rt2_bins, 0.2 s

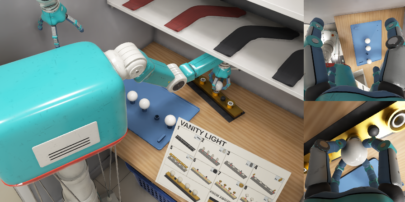R 69 -782 94, 0 4 -100, -34 94 4, 44, tips 0 -29 123, 28 0 123, 0 29 123, -29 0 123. L 272 -140 510, 32 -19 -93, 78 -50 37, 126, tips 0 73 123, 73 0 123, 0 -73 123, -73 0 123. Base. Camera -698 70 1157, 58 -36 -73, -51 -86 2

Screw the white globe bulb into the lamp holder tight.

0 128 128 128 128 128 128 196 128 128 128 128 128 128 128 128 128 128 128 128 128 128 128 128 128 128 0 128 128 128 128 128 128 128 128 128 128 128 128 128 128 128
